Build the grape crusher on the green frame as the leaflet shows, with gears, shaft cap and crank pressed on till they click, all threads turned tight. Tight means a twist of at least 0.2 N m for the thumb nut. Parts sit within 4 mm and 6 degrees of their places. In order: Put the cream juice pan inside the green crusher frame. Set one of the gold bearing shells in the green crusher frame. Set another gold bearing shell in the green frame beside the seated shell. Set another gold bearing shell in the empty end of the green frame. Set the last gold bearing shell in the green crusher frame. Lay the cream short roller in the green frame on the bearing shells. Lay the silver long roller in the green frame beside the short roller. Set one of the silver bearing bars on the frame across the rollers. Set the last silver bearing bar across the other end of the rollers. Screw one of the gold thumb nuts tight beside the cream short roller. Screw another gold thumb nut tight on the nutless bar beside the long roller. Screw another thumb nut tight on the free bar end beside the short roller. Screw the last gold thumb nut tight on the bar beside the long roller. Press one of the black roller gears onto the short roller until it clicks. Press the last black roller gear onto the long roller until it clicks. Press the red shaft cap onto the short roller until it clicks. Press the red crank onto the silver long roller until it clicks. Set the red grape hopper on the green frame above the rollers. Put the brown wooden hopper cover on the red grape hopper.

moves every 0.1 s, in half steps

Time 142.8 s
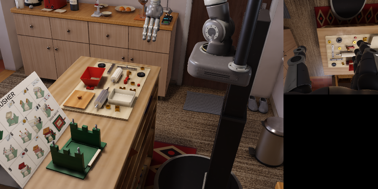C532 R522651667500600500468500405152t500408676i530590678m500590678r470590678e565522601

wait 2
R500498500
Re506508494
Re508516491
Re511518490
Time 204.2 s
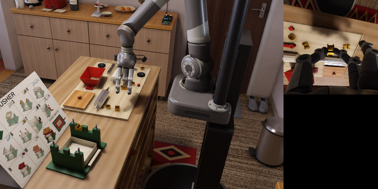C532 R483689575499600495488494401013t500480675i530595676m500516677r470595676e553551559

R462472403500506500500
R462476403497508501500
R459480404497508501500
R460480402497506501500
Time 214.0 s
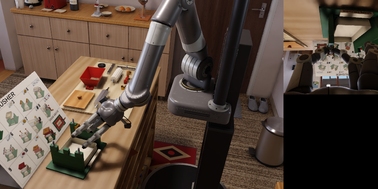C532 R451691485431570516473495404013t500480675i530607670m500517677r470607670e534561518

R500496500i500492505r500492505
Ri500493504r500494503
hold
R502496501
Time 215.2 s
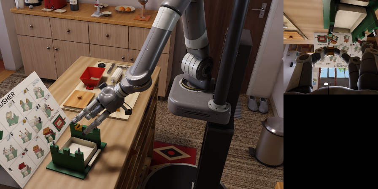C532 R452674485430570516478500402013t500480675i530598676m500517677r470595676e544555527

R500500500530470492500
R500500500541460489500
R502500501551450488500
R500500500557442487500
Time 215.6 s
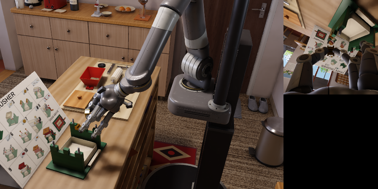C532 R452674485430570516513534407013t500480675i530598676m500517677r470595676e544555527

R500500500559440486500
R500498500562438486500
R500498500562438486500
R500498500562438486500
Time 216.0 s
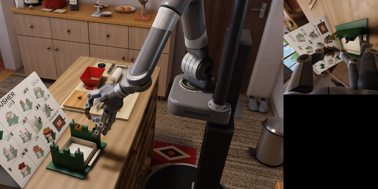C532 R451674485430570516554566448013t500480675i530598676m500517677r470595676e544555527

R500500500563438484500
R500500500563438484500
R500500500560438485500
R502498501560436485500
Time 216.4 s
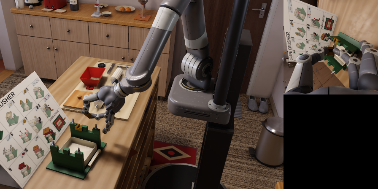C532 R451674485431570516572570506013t500480675i530598676m500517677r470595676e544555527

R502498501562436486500
R500500500562438486500
R500500500560440485500
R500500500559442486500
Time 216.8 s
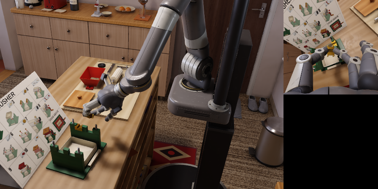C532 R451674485431570516560544567013t500480675i530598676m500517677r470595676e544555527

R500500500551446488500
R500500500544454489500
R500498500535466493500
R500502500525476494500
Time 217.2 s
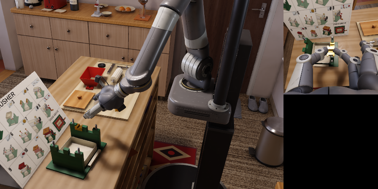C532 R451674485430570516531509595013t500480675i530598676m500517677r470595676e544555527

R500516500517492494500
R499528502513506494500
R498534499510512494500
R498530499508510495500
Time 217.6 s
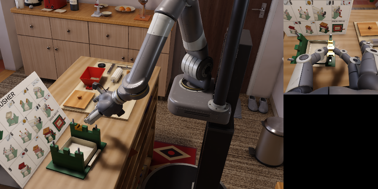C532 R451680485434571525534498594013t500480675i530598676m500517677r470595676e539558522

R499516502504506498500
hold
hold
hold
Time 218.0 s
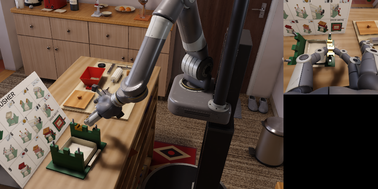C532 R451682485435571527535497593013t500480675i530598676m500517677r470595676e536559520

R498518499503500499500
R498536499
R499540497503500499500
R503532499
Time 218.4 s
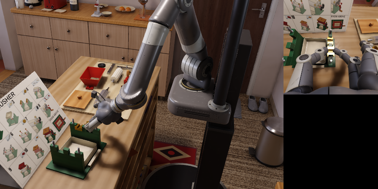C532 R451689485436571529536495593013t500480675i530598676m500517677r470595676e533562516

R502524501
R501524503
R500522500
R500520500
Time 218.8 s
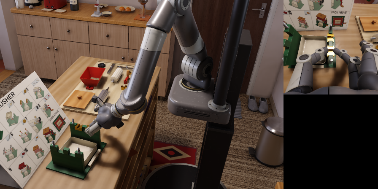C532 R451694485435571528536495593013t500480675i530598676m500517677r470595676e530565513

hold
R502502501
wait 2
Rt500510496m500484494
Rt500499500m500499500
Rt500498500m500501500
Rt500498500m500502500
Rt500497500m500503500
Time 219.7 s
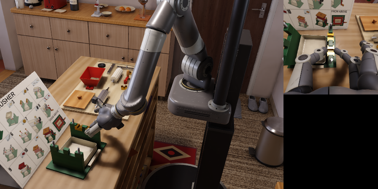C532 R451695485435571528536495593019t500477676i530598676m500520678r470595676e529565512

Rt500495500i500508496m500505500r500509496
Rt500494500i500516491m500506500r500517491
Rt500496500i500516490m500504500r500517490
Ri500511492r500516489
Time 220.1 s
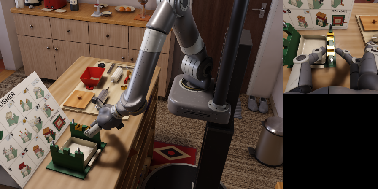C532 R451695485435571528536495593030t500472676i530613667m500525678r470611667e529565512

Ri500505496r500514489
Ri500507495r500511492
hold
Ri500505496r500503498
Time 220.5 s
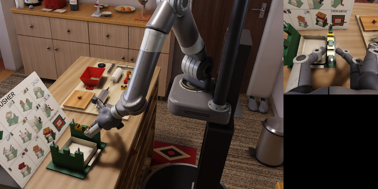C532 R451695485435571528536495593030t500472676i530618663m500525678r470624658e529565512

Ri500507494r500501499
Ri500506494
R500488500i500505495
R500468500r500503497
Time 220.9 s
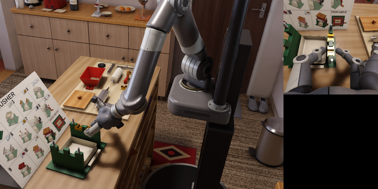C532 R451694485435571528536495593030t500472676i530623658m500525678r470622659e530565513

R500450507498502499500
R504444516493506500500
R511454541484514500500
R517470573475524499500
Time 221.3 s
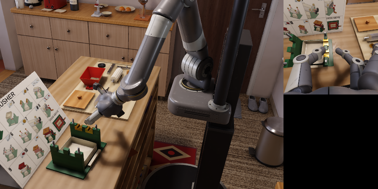C532 R453682492438574527543503590030t500472676i530624657m500525678r470622659e537559522

R522484597468534500500
R525492603463540499500
R525496599461542500500
R524500598462546498500
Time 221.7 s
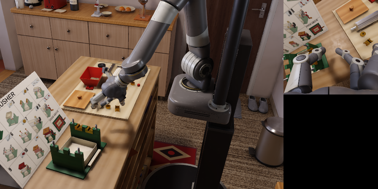C532 R458681514446581522568527568030t500472676i530624657m500525678r470622659e548552536

R522502597463548496500
R520504591464548495500
R521506587465548496500
R519506586468550495500
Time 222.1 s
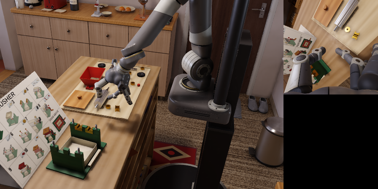C532 R463682534456588517588538529030t500472676i530624657m500525678r470622659e557550544

R519506586469552493500
R520510584470552492500
R519510581470552492500
R518510580473554491500
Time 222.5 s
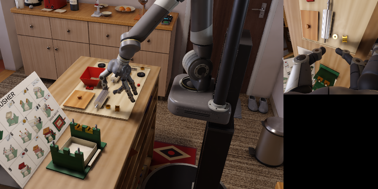C532 R467684553467594511592534483030t500472676i530624657m500525678r470622659e560550548

R518510576475556492500
R518512571477556491500
R517512573480556491500
R519516578480556491500
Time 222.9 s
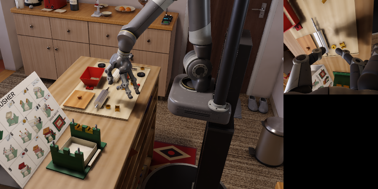C532 R471687569478597506577521440030t500472676i530624657m500525678r470622659e556550550

R521520587481554489500
R521522594483550485500
R522526597484550484500
R522532597487550483500
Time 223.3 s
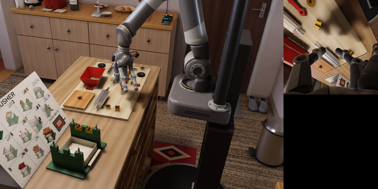C532 R476693590490600499548504412030t500472676i530624657m500525678r470622659e544553555

R523538595490548485500e424528530
R522546588492546486500
R516548567494538487500
R510546543498528492500
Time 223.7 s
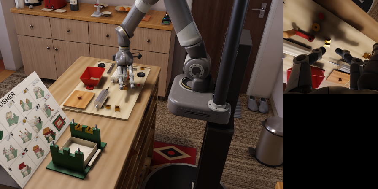C532 R479701606499600494520494402030t500472676i530624657m500525678r470622659e527560562

R507532520500516496500
R503512506
R500502500
hold
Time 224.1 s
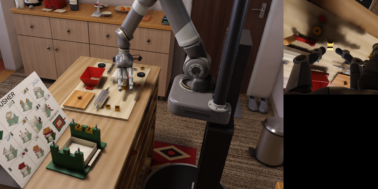C532 R480706609501600494513494401030t500472676i530624657m500525678r470622659e523562565

hold
hold
R501516498
R501532498e490510524
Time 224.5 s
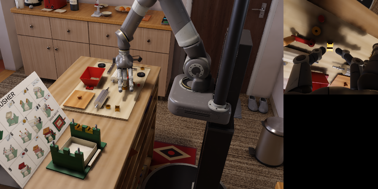C532 R480708608501600494513494401030t500472676i530624657m500525678r470622659e522563565

R500534500e494512534
R501528503e497510528
R500516500
hold
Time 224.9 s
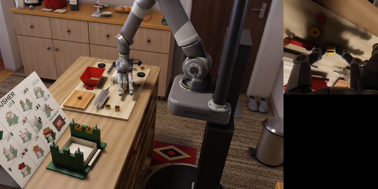C532 R480713609501600494513494401030t500472675i530624657m500525678r470622659e521565570

hold
hold
R500502500t500503500m500496500r500502498
Rt500504500m500495500
R501502498
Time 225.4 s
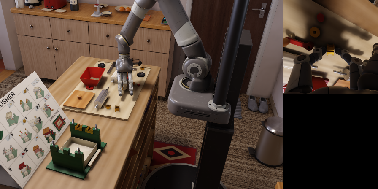C532 R480713609501600495513495401024t500474675i530624657m500522678r470622660e521565570

Rt500504500m500495500
Rt500504500m500495500
Rt500504500m500495500
Rt500499500m500499500
Rt500507498i500497503m500489496r500502498
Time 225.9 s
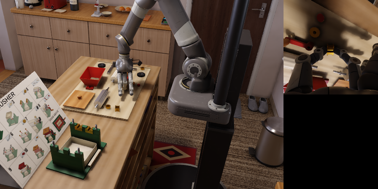C532 R480713609501600495513495401018t500477676i530624657m500518678r470621660e521565570

R500500500t500514495i500495505m500478490r500498502
R500496500t500521492i500493506m500470485r500494505
R500488500i500492506r500492506
R500480500t500521492i500492506m500471486r500492506
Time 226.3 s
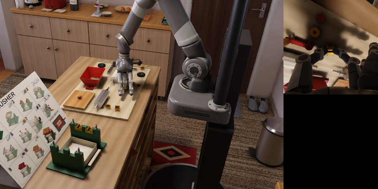C532 R480713608501600494513494401014t500478675i530619662m500515677r470618663e522564570

R500480500i500492506r500494505
R500482500t500520492i500492505r500493504
Ri500492505m500470485r500496503
R500496500t500519492i500492505
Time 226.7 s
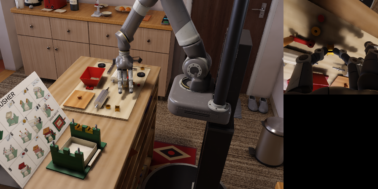C532 R480708608501600494513494401013t500479675i530607670m500516677r470605672e524563569

Ri500492505
Ri500492504
R500496500
R498476492
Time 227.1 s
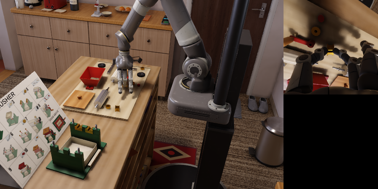C532 R480708608501600494513494401013t500479675i530599675m500516677r470607671e524563569

R493454480500502500500i500496501
R485444454500504500500
R474444431500506500500
R468452416498506499500
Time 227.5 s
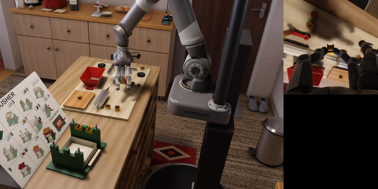C532 R477697599500600494510495401013t500479675i530594676m500516677r470608671e532557561

R467462411498506499500
R466470408500508500500
R465472405500508500500
R465474405498508499500
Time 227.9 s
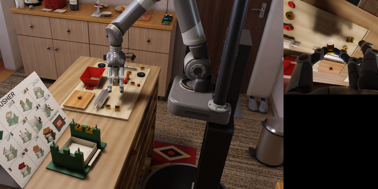C532 R470689578500600495505495400013t500479675i530594676m500516677r470608671e538555554

R466478408498508499500
R464480407497508501500
R463480406499508502500
R465482405500508500500
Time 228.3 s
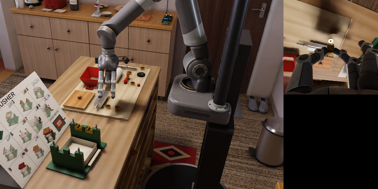C532 R463685560500600494499494400013t500479675i530594676m500516677r470608671e539554549

R465486405500508500500
R464486404499508502500e485506470
R464486404497508501500e483506466
R465486405498510499500
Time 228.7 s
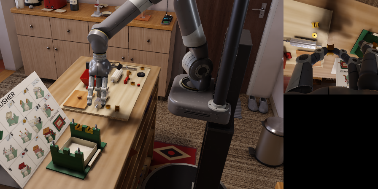C532 R454681535499600494491494401013t500479675i530594676m500516677r470608671e536555542

R465488405499510502500
R465490405499508502500
R465490405499508502500
R464492404498508499500
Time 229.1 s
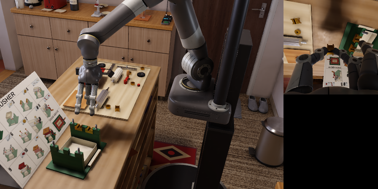C532 R447679514499600495484494401013t500479675i530594676m500516677r470608671e530558535

R464492404498508499500
R464492404499510502500
R465494405499508502500
R465496405499508502500
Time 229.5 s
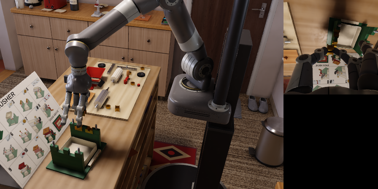C532 R439678492499600495477494403013t500479675i530594676m500516677r470608671e523564526

R464496404499508502500
R464498404499506502500e470538449
R465500405497506501500e469542447
R465504405497506501500
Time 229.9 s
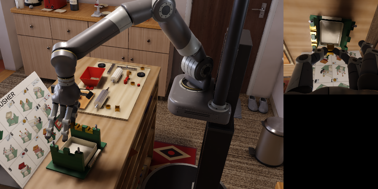C532 R432677470498600495472494404013t500479675i530594676m500516677r470608671e516572515

R466508412499506502500
R475516432
R484518456499502502500
R492510482
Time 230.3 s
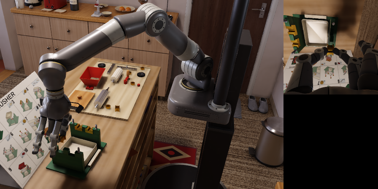C532 R426681454498600495469495405013t500479675i530594676m500516677r470608671e509582506

R498502496
hold
hold
R501516503
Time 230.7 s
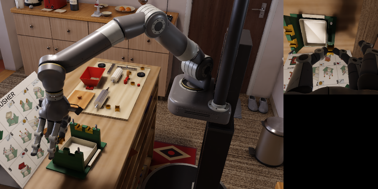C532 R426681454498600494469494405013t500479675i530594676m500516677r470608671e509583505

R501534503501500498500
R500538500
R500532500
R502526501
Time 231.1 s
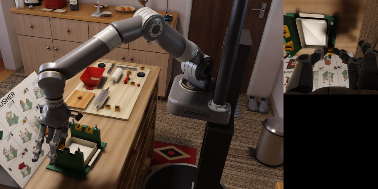C532 R426689454498600495469495405013t500479675i530594676m500516677r470608671e507585504

R501522503
R499522502
R500520500
hold
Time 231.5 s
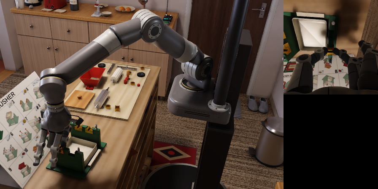C532 R426693454498600495469495405013t500479675i530594676m500516677r470608671e506587504

hold
R502500501
hold
Rt500515494m500478490
Rt500505498m500492497
Rt500499500m500501500
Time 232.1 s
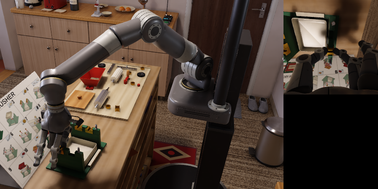C532 R426694454498600495469494405015t500479675i530594676m500517678r470608671e506587504

Rt500498500m500502500
Rt500497500m500503500
Rt500496500m500503500
Rt500494500i500514493m500507500r500508494
Rt500497500i500517491m500506500r500507495
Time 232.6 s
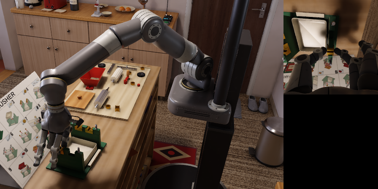C532 R426694454498600495469495405024t500474676i530597675m500522678r470609670e506587504

Ri500521488m500504500r500513490
Ri500514490
Ri500512491r500506495
Ri500509493r500505495
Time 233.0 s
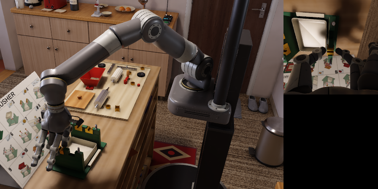C532 R426694454498600495469495405030t500473676i530618662m500525678r470620661e506587504

Rr500504496
hold
Rr500503498
R500496500t500502500m500498500
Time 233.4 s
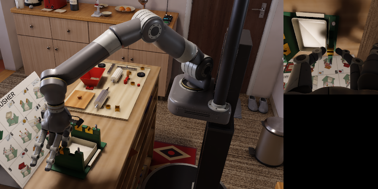C532 R426694454498600495469495405030t500473676i530625657m500525678r470624657e506587504

R499476502t500504499i500499501m500492498r500499501
R501454505500498500500t500502500i500500499m500498500r500499500
R509442519502492501500t500506498i500499501m500491497r500498502
R518442536504484500500t500500501i500502498m500502501r500501499
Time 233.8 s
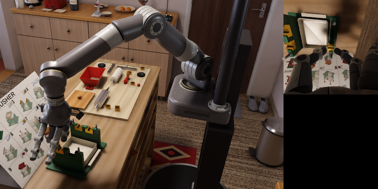C532 R427685456498600495471495404021t500476675i530622659m500520677r470624658e509583506

R532458561508472498500t500499501
R543476584511462497500i500503497
R547488593511456497500r500504497
R550496597514452496500r500503497e539458537
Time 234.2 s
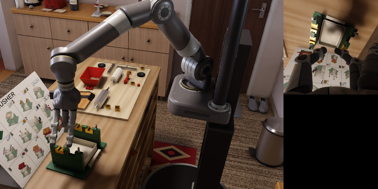C532 R435679473499600501498501400024t500475676i530623659m500522678r470622660e516572516

R548504596515450495500i500503497r500503497e534464532
R549508594514448492500e531468534
R548512596515446490500
R549516594515444490500
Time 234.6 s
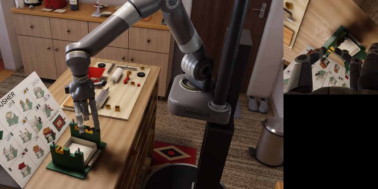C532 R445680495501599511538510408024t500475676i530622659m500522678r470624657e523564524

R547518593516442489500
R547520593515442486500
R547522593514444485500
R549526594515446483500
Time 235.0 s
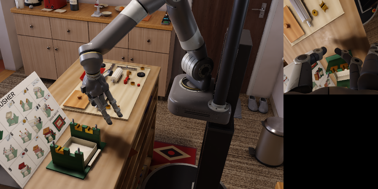C532 R456685516502597522575513435024t500475676i530622659m500522678r470624657e529560531

R548528591513448482500
R547532590513450482500
R545536589513452482500
R544542587511454481500
